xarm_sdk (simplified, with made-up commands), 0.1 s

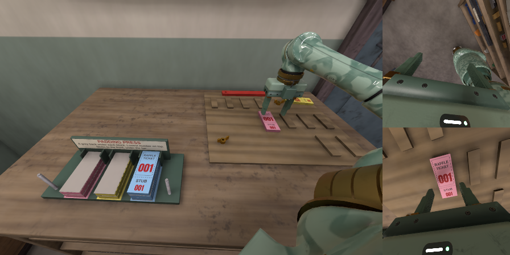R 373 -570 68, -1 0 -100, -66 -75 1, 62. L 320 403 58, 0 0 -100, 0 -100 0, 110. Base. Head -37 41. Camera 199 -51 386, 60 -45 -66, -60 -80 0
right.set_servo_cartesian([372.8, -569.8, 67.8, 179.6, 0.5, -41.2])
right.set_gripper_position(481)
left.set_servo_cartesian([319.9, 403.3, 58.4, 179.9, 0.2, 0.0])
left.set_gripper_position(850)
base.move(0.0, 0.0, 0.0)
head.move(-36.8, 41.5)

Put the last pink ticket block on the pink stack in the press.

right.set_servo_cartesian([372.9, -570.8, 67.6, 179.5, 0.2, -41.2])
left.set_servo_cartesian([320.0, 403.5, 58.2, 179.9, 0.2, 0.0])
base.move(-0.1, -0.1, 0.0)
